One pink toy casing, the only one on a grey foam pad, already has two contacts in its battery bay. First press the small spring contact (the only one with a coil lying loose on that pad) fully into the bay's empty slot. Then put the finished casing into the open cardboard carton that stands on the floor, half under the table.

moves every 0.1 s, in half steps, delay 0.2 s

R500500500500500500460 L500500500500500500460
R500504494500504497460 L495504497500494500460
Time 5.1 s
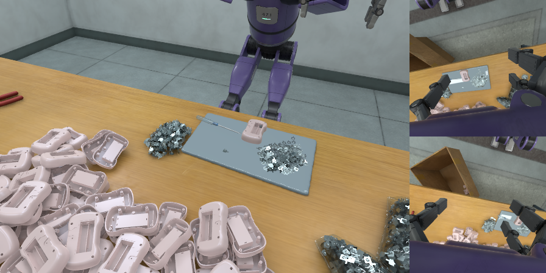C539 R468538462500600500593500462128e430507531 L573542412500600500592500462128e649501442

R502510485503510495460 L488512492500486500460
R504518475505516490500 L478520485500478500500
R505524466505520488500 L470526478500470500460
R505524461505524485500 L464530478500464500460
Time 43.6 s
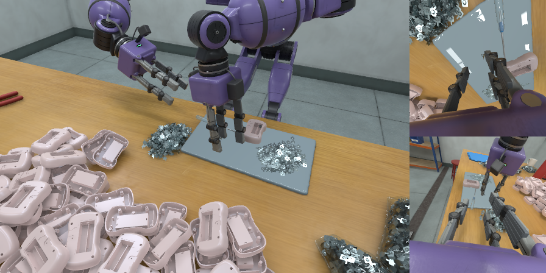C539 R479585412579537451447500415043e426544524 L510600376517597486564499576044e573530425

L478504520512500511500
L470504524516500512500
L466506528518502514500
L469504528516502515500
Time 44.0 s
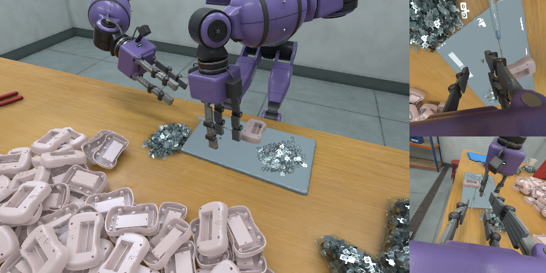C539 R479585412579537451447500415043e426544524 L508600379512599490566499575044e574530424

L475502523515500514500
L482502516511500509500
L490504509505500506500
hold
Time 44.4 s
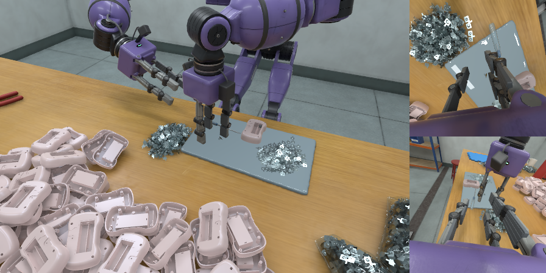C539 R479585412579537451447500415043e426544524 L501601385502600503567497574044e573533425

hold
R516500488497506497500
R534502475495514494500
R555504462492520491500
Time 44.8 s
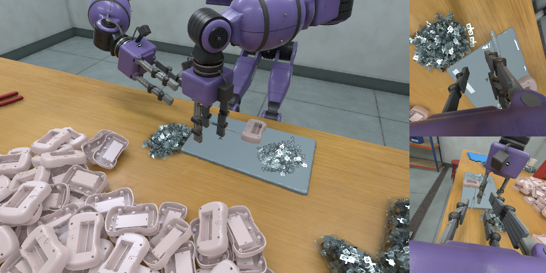C539 R479585412579537451447500415043e426544524 L500601386499600505567497574044e573534425

R565504456491524490500
R567510451491522490500
R562516450492518491500
R557524452e521534454
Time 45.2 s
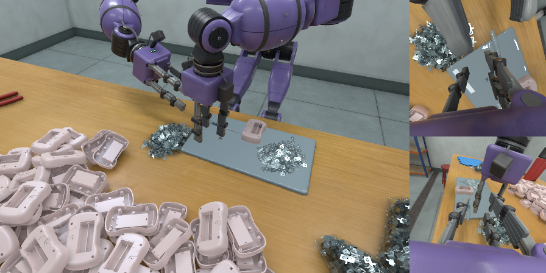C539 R488586406575531441438499421044e427549522 L500601386500600505567497574044e573534425

R549528456499504499500e524526449
R542528457e525524453
R539528463e525522456
R530520471e520516466 L500500500
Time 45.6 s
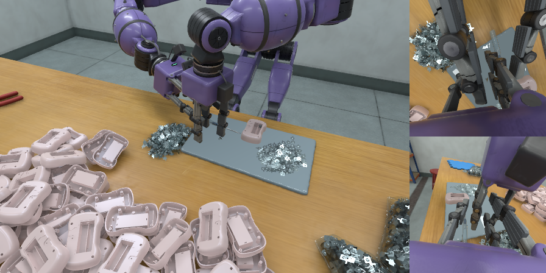C539 R502591394570524433431500428044e431556513 L500601386500600505567497574044e573534425

R521512479e514510477
R512506487e509504486
R509506492e506504492
R504502496e503502495
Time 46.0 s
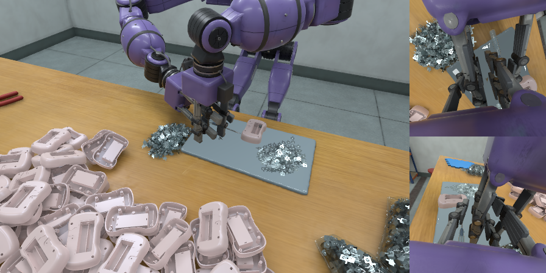C539 R509595388570524433431499428044e436560505 L500602386500600505567497574044e573534425

R503502497e500500497
R501500499e500500500
hold
hold
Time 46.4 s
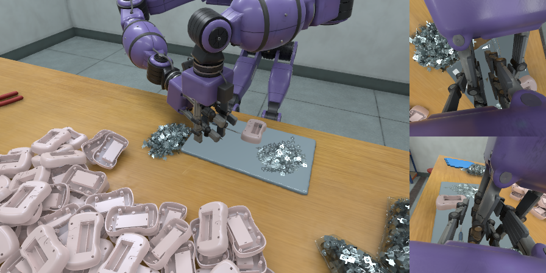C539 R510596386569524432430499428044e437561504 L500601386500600505567497574044e573534425

hold
R501504501 L501502499
R500504503 L501504499
R500504506 L501504499
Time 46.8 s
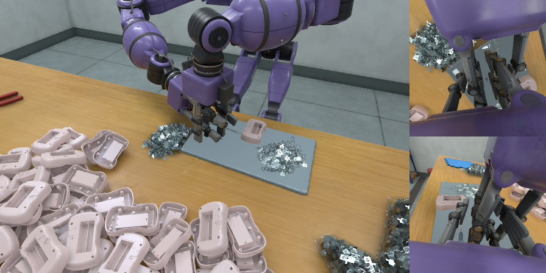C539 R510596386569524432430499428043e437561504 L500601386500600505567497574044e573534425

R498506504 L501504499
R500504503
hold
L501502499
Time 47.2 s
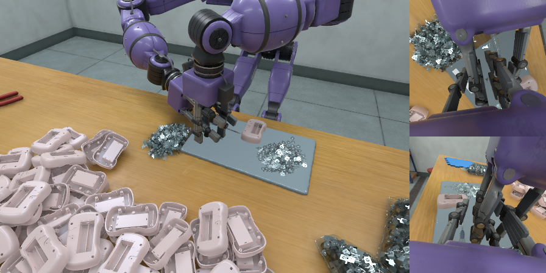C539 R510597387569524432430499428044e437562504 L500602386499600505567497574044e573534424

hold
hold
hold
hold
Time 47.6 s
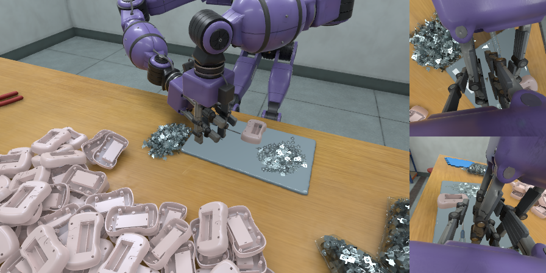C539 R510597387569524432430499428044e437562504 L500602385499600505567497574044e574534424

hold
R501502499 L499502499
R501504499
L499502499
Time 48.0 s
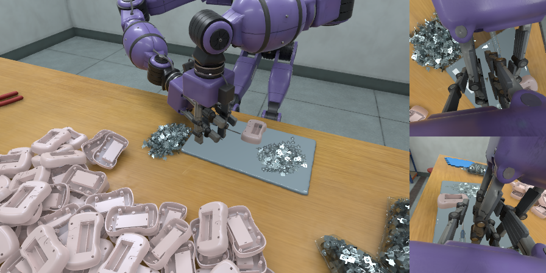C539 R510597387569524432430499428044e437562504 L500602385499600505567497574044e574534424

R500504500
R500504500500500500500
hold
hold
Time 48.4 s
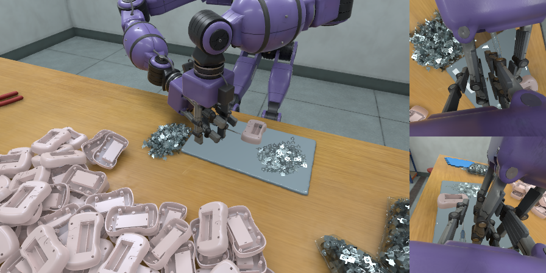C539 R511597387569524432430499428044e437562504 L500602385499600505567497574044e573535425

hold
hold
hold
R500502500 L499502499
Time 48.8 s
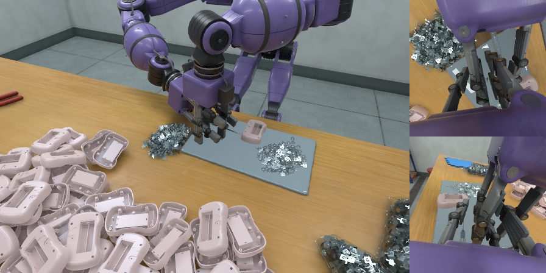C539 R511597387569524432430499428044e437562504 L500602385500600505567497574044e573535425

R501502501
R503502503 L499502499
L499502499
R503502503 L497502497
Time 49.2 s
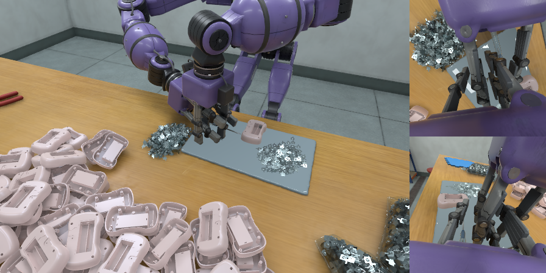C539 R511597387569524432430499428044e437562505 L500602385499600505567497574044e573535425

R503502503
hold
hold
hold
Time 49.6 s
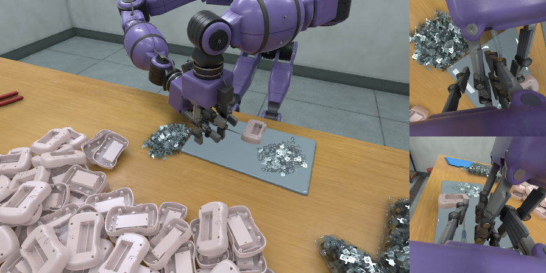C539 R511597387569524432430499428044e437562505 L500602385500600505567496574044e572535425

R501500501503500497500
R503498500504500496500 L499500499
R503498500504502496500
R503496500504502496500 L497500497500502500500
R503496500506500495500
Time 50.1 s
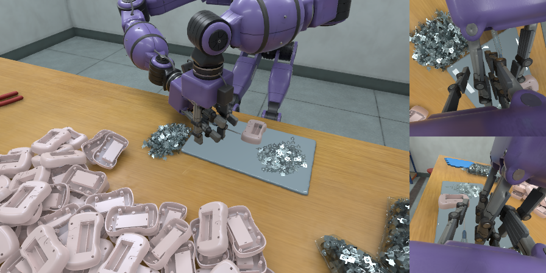C539 R511597387569524432430500429044e437562505 L500602385500600505567496574044e572535425

R503496500506500495500
R503498500506500495500
R503496500504500496500
hold
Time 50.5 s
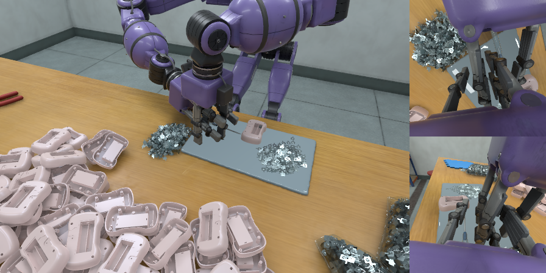C539 R511596387569524432429504430044e437561504 L500602385500600506567496574045e571535425

hold
R504498502500500497500
hold
hold
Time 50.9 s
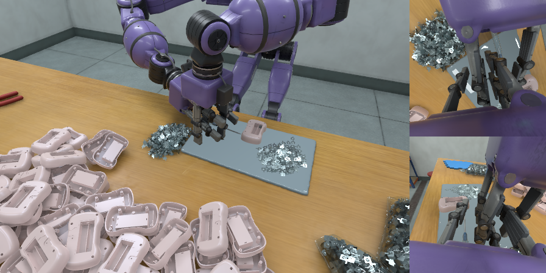C539 R511596387569525432429506430044e437560504 L500602385500600506567496574045e571535425

R504500502 L497502497499500501500
R503500503500498500500 L496502498496500501500
R503500503499498501500 L496504498
R503502503497498500500 L497504500497502503500
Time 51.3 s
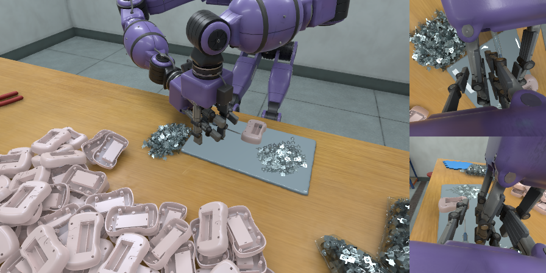C539 R511596387569524431428507431044e437561504 L500602385500600505567496574045e571535425

L497504500497502503500
R504502502500498500500
R504502502500498500500 L497504500499500501500
hold
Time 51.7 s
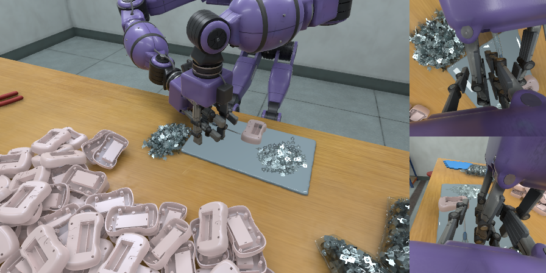C539 R511596387569523431429504430044e437562505 L499602385500600503567498574045e573534425

hold
hold
hold
hold
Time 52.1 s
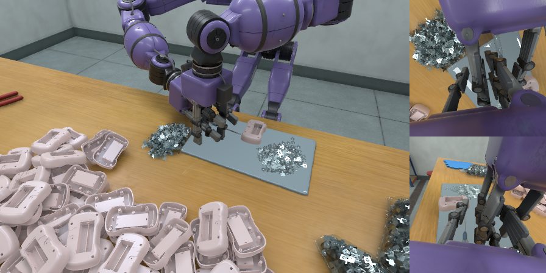C539 R511597387569523431429503430044e437562505 L499603385500600502567498574045e573534425

hold
L497504500
hold
L496506501
R503500500
hold
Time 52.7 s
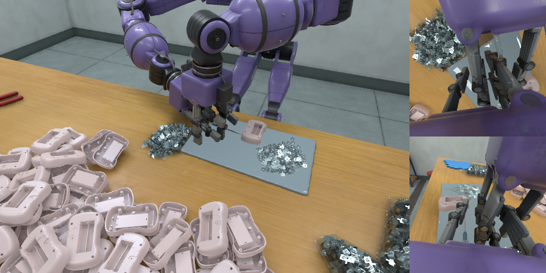C539 R511597387569523431429503430044e437562505 L499603385500600502567498574045e573534425

hold
hold
hold
hold
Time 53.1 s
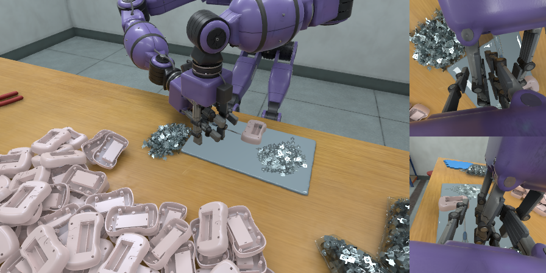C539 R511597387569523431429504430044e437562505 L499603385500600502567499574045e573534425

hold
L497504500
R503500503 L497500497
R503498503 L497498497
hold
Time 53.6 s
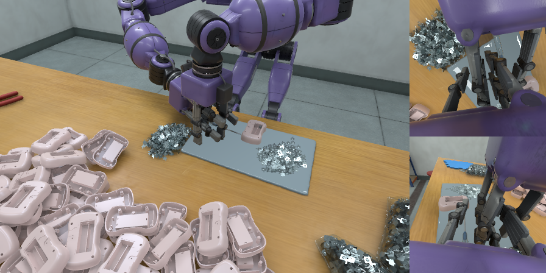C539 R511597387569523431429504430044e437562505 L499603385500600502567499574045e573534425

R503494503 L499496499
R503492503 L499492499499502501500
R501490501 L497490497
R503492503 L497492497
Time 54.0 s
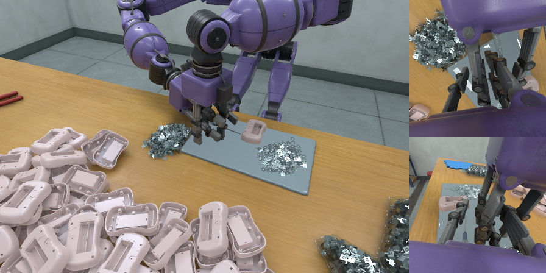C539 R511596387569523431429504430044e437562505 L499602385500600502567498574045e573534425

R503494503 L497494497
R504494502 L499494499
hold
R503498503
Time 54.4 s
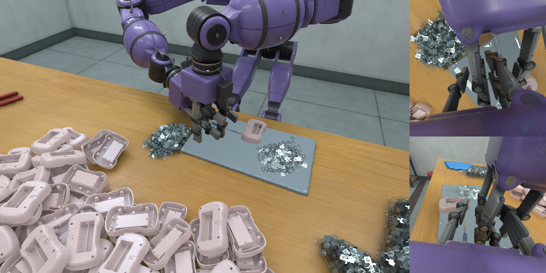C539 R511595387569523431429504430044e436561505 L499601385500600502567498574045e573533425

hold
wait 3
R503502503
L499498496503500506500
L499496496508500512500
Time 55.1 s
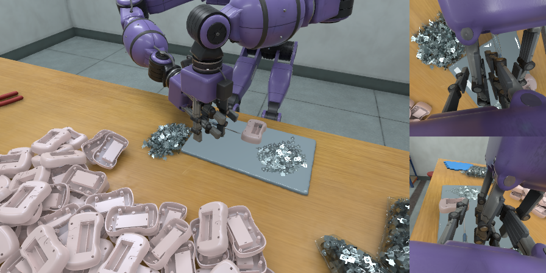C539 R511594387569523431429504430044e436560505 L499600385500600502567498574045e573533425

L502492496513502515500
L502492496515502516500
L500492494514500519500
L500492494514500519500
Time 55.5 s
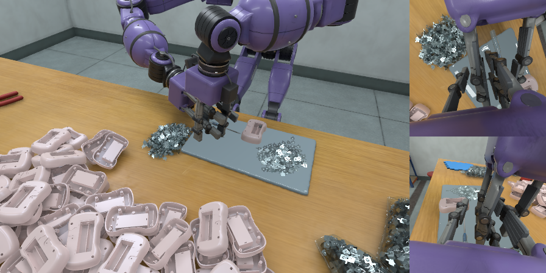C539 R511594387569523431429504430044e436561505 L500599385492599510567498574045e576534424

L500494494513502518500
L500494494509502513500
R503500503 L500496497504500507500
R503500503
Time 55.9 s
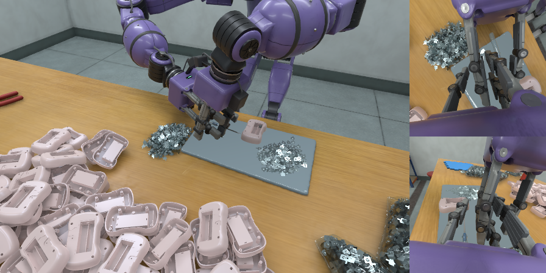C539 R511595387569523431429504430044e436561505 L500598384481596520568498574045e580537423

L497498497
hold
hold
hold
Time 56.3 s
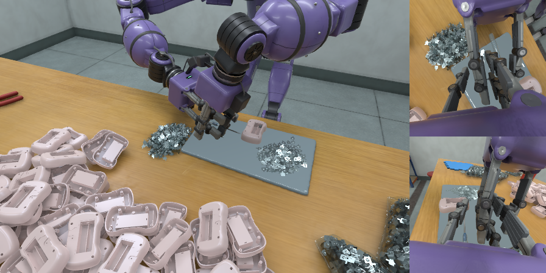C539 R511595387569523431429504430044e436561505 L500598384478595522567498574045e580538422

L500496497504500507500
L502494496508500512500
L502492493512500516500
R503498503 L502492493513502518500
R503498503 L502490493514502519500
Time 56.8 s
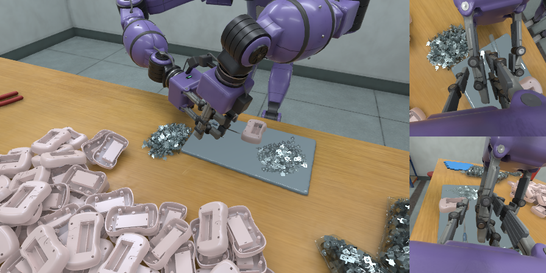C539 R511595387569523431429504430044e436561505 L501598384475594525567498574045e582539422

R503498503 L503490495514500519500
L502494496512500516500
L500494494509500513500
hold
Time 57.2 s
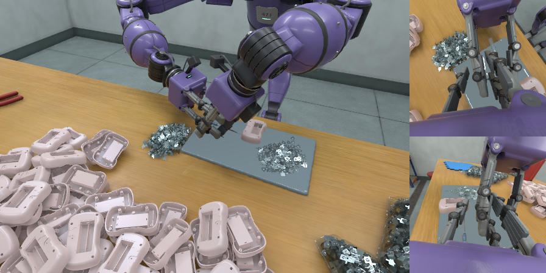C539 R511594387569523431429504430044e436561505 L502596383463586536568499574045e583542422

hold
hold
hold
R505498503504498502500 L500496500501500504500
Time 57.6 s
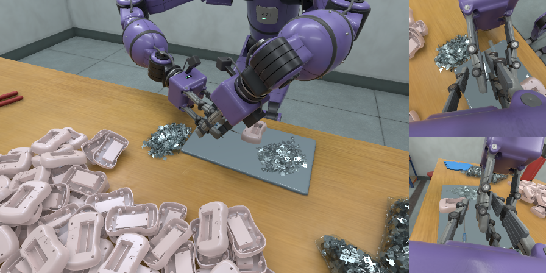C539 R511594387569523431429504430044e436560505 L502596382458582539568499574045e583544422

R507496505505496503500 L501494499503498506500
R510496505507496505500 L504492499505498509500
R511496506508494506500 L506492500506496510500
R512494505511494509500 L506492500506494510500
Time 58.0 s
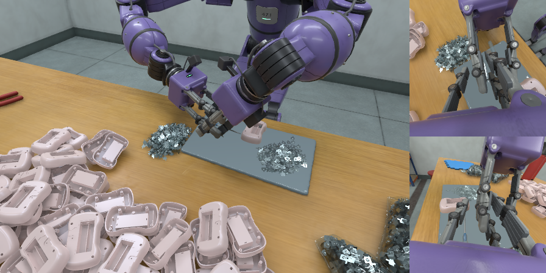C539 R511594387569525432429504429044e436558504 L502595383457581540567499574045e584544422

R512494505509494510500 L506492500508494512500
R514492506511494512500 L507490502509496513500
R512494508512492511500 L507490502509496513500
R514492506512492511500e513436478 L508490500509494513500
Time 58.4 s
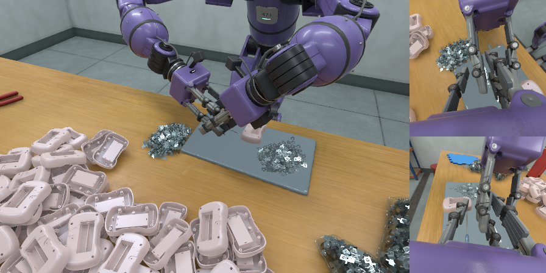C539 R513593388569533436431503427044e436548501 L504594383451576543565499576045e589547421

R515494508512494513500 L508492500509494516500
R515492508512494513500 L511490501509494516500
R514494509511492512500 L510490502508494515500
R512494508511492512500 L508492500508494515500e533510500
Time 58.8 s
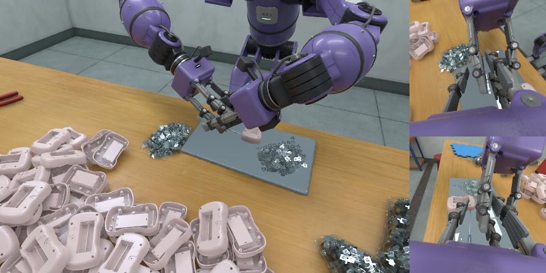C539 R515592389568545442435502424044e439535496 L506592384442566547562498579045e595550421

R511494506511494512500 L507492499508494515500
R512494505509496510500 L510492499506494513500
R511496506508496509500 L507494499505494512500
R508496506507496507500 L506494500505496509500
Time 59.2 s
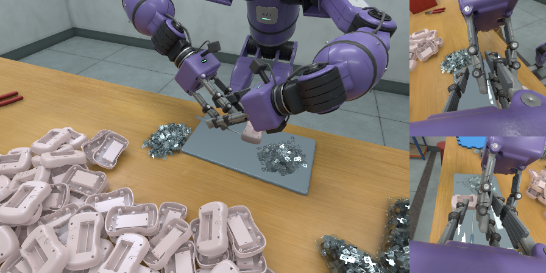C539 R517591390566554448438502422044e443525492 L508591385435558549559499581045e602553421

R507496505505496506500 L503496500503498506500
L501498499501498504500
R503498503 L500498497
hold
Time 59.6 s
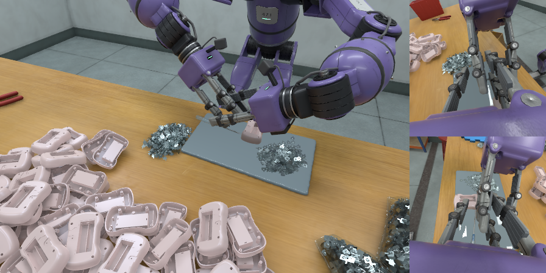C539 R518590391563562453440501420044e446519490 L510590385429551549556499583045e606555421

hold
hold
R503500503
Re493518504
Re485536508
